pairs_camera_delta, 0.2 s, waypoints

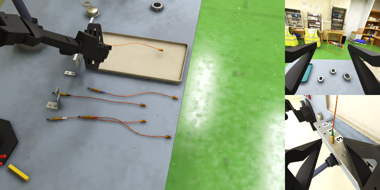R -185 -186 1645, -27 -28 92, -8 96 27, 45. L -4 -646 1815, 96 22 -18, -28 67 -69, 66. Camera 1169, 2 -68 -74

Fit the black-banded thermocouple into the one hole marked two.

R: position x=+7 y=+6 z=-23 rotation rx=+2.6 ry=+3.5 rz=-13.9 grip=-1 | L: position x=+0 y=+0 z=+0
